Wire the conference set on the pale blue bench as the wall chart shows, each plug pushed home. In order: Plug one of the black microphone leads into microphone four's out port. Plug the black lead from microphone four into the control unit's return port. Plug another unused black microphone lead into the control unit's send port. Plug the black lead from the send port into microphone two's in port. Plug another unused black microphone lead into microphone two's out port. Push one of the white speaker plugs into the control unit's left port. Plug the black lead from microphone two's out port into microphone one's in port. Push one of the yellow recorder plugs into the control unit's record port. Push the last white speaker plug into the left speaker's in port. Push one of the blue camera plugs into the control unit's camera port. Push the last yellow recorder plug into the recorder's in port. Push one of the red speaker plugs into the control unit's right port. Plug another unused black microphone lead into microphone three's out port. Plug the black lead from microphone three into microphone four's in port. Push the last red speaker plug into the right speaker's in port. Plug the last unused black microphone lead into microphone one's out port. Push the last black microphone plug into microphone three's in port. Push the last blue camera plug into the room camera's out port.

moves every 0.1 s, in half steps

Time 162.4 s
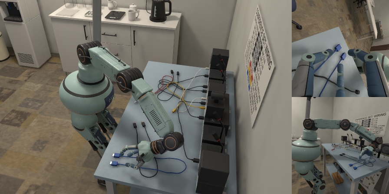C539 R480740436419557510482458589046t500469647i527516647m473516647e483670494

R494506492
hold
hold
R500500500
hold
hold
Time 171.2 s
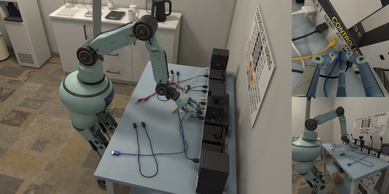C539 R577743523582554483502467406014t500486647i508505644m485515648e501626543

R507500500t500507497i499500499
R510500497
R512500496
R512500496
R515500497t500508497m507491496
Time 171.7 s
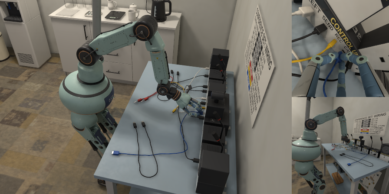C539 R579743523582554483502467406013t500485647i507505643m485514648e501627543

R517500496t500510496i497498499m510489494
Rt500511495i496498498m511489493
Rt500512495i496497498m512488493
Ri497498498
Rt500511495
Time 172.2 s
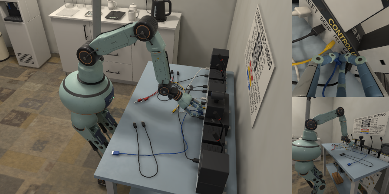C539 R580743523582554483502467405009t500486648i503502641m486514647e501627543

R504500499t500510495i501500500m510488494
R506500498t500509496i502501501m509489495
R508500497m508489495
R510502497
R512502496m509489495
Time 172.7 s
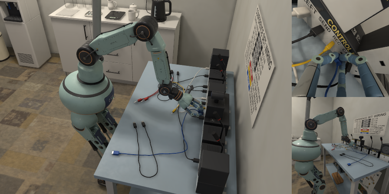C539 R581743523582554483502467405011t500486648i505503642m486514647e502627543

R512502496i501501501m508489495
R510502497t500508497i501501501m507490496
R510500497t500506497i503502502m504491497
Rt500507497i502501501m505491497
Rm506491497
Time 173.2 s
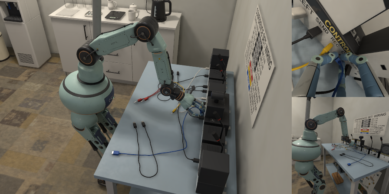C539 R583743522582554483502467405013t500485648i507504643m485513647e502628543

Rt500509496i500499500m507491496
Rt500510496i499499500m509490495
Ri498499499
hold
R502500499t500506497i499500500m506493497
Rt500501499i501500500m501498499
